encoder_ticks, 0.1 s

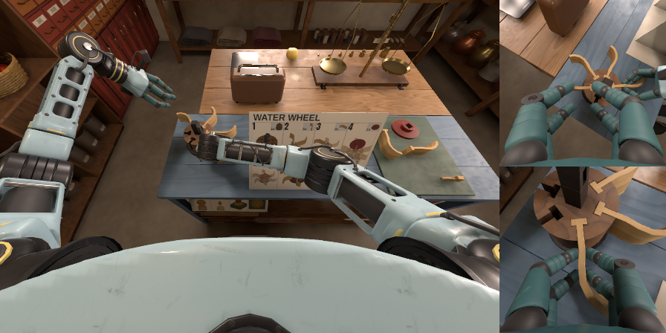R joints 54 -6 -86 73 25 -67 147, 486 166 65, 49 25 -83, 46 -89 1, 3, tips 18 -11 130, 19 9 130, -19 10 130, -19 -10 131. L joints 51 45 -29 75 -99 85 -138, 602 290 228, 29 -50 -82, -87 -50 0, 23, tips 19 20 131, 19 -20 131, -19 -20 131, -19 19 131. Torso joints 692. Base. Camera 118 2 633, 46 0 -89, 0 -100 0
2663,1984,1075,2876,2335,1289,3721,3,18,-11,130,19,9,130,-19,10,130,-19,-10,131,2623,2562,1713,2897,924,3017,478,23,19,20,131,19,-20,131,-19,-20,131,-19,19,131,692,0,0,2048

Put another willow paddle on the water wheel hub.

2662,1984,1075,2875,2336,1290,3721,8,18,-14,130,19,12,130,-19,13,130,-19,-13,131,2623,2562,1713,2896,924,3017,478,23,19,20,131,19,-20,131,-19,-20,131,-19,20,131,692,0,0,2048
